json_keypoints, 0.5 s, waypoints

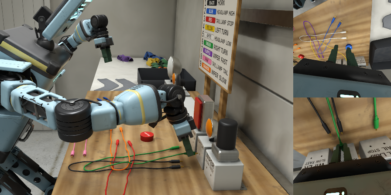R 671 -356 48, 35 1 -94, 0 100 1, 10. L 369 391 217, 22 -14 -97, 51 86 -1, 26. Base. Camera 445 -1268 519, 8 95 -30, 100 -8 3
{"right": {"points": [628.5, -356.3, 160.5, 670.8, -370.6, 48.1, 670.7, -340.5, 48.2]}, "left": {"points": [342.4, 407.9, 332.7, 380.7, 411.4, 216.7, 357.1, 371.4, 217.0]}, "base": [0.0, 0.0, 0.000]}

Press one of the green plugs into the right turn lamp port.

{"right": {"points": [638.8, -355.7, 158.9, 681.0, -365.5, 46.5, 681.1, -345.0, 46.6]}, "left": {"points": [342.2, 408.1, 332.8, 380.5, 411.6, 216.8, 356.9, 371.6, 217.1]}, "base": [0.1, 0.0, 0.000]}
